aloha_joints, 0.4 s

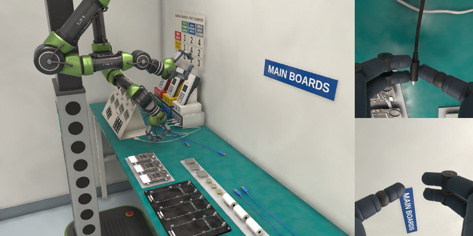R joints 1 -51 142 -2 -30 2, 388 -232 1263, 98 -4 20, -20 1 98, 21, tips 0 -20 129, 12 18 131, -12 19 131. L joints -69 -4 78 -40 -57 -105, 267 -99 852, 0 0 -100, 98 -20 0, 7, tips 0 13 129, 12 -11 130, -12 -11 131. Torso joints 843. Base. Camera -221 -1462 1557, 37 85 -38, 92 -40 0
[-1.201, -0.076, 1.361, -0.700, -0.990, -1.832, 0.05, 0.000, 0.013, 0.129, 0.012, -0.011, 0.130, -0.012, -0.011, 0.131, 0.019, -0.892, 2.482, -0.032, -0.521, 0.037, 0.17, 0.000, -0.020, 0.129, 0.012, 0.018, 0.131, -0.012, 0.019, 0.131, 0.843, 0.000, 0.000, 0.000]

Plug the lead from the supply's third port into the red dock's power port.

[-1.182, -0.088, 1.399, -0.692, -1.021, -1.837, 0.00, 0.000, 0.009, 0.127, 0.012, -0.007, 0.128, -0.012, -0.007, 0.129, 0.019, -0.892, 2.483, -0.033, -0.521, 0.038, 0.17, 0.000, -0.020, 0.129, 0.012, 0.018, 0.131, -0.012, 0.019, 0.131, 0.843, 0.000, 0.000, 0.000]
